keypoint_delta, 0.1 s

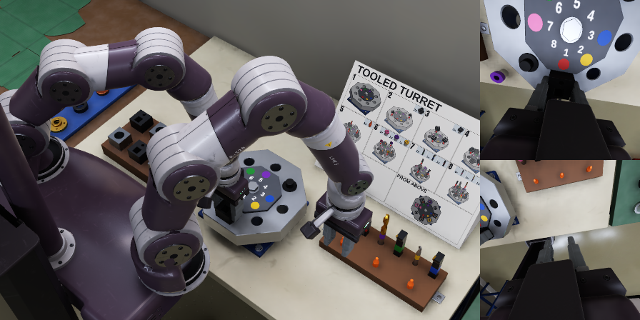R 150 1104 687, -1 100 0, 77 0 -64, 31. L -78 1252 879, 0 100 0, 77 0 -64, 44. Base. Camera 1362, -3 77 63, 100 4 0

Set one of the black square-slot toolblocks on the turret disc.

R500500500 L500501500509500492492499506 B500500500
